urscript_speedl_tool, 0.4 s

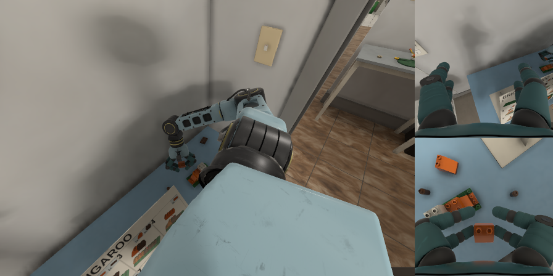R -113 635 344, 10 91 -40, -97 0 -25, 23, tips 19 -19 109, 19 19 109, -19 21 110, -19 -21 110. L -434 276 -149, -38 58 72, 88 -1 47, 112, tips 19 66 131, 19 -66 131, -19 -66 131, -19 66 131. Base. Head -67 50. Camera 713, 0 76 64, 100 0 0

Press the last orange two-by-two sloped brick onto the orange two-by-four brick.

speedl(in_tool([0.015, -0.056, -0.010, 0.51, 0.04, -1.11]), a=5) # right
rq_move(202) # right
set_thumb([0.000, 0.000, 0.000]) # right
set_index([0.000, 0.000, 0.000]) # right
set_middle([0.000, -0.003, -0.003]) # right
set_ring([0.000, 0.003, 0.000]) # right
speedl(in_tool([0.000, 0.000, 0.000, 0.00, 0.00, 0.00]), a=5) # left
rq_move(0) # left
set_thumb([0.000, 0.000, 0.000]) # left
set_index([0.000, 0.000, 0.000]) # left
set_middle([0.000, 0.000, 0.000]) # left
set_ring([0.000, 0.000, 0.000]) # left
set_base([0.000, 0.000, 0.000])
set_head([0.00, 0.00])
